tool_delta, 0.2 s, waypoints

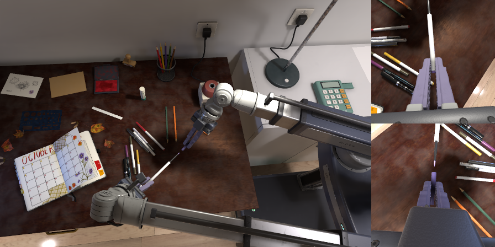R 75 875 303, -40 82 -41, -72 0 69, 8. L -61 876 160, 40 82 41, 72 0 -70, 7. Camera 991, 7 91 40, 100 -7 0

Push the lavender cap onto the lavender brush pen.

R505499504500500501492 L501500502500500499493
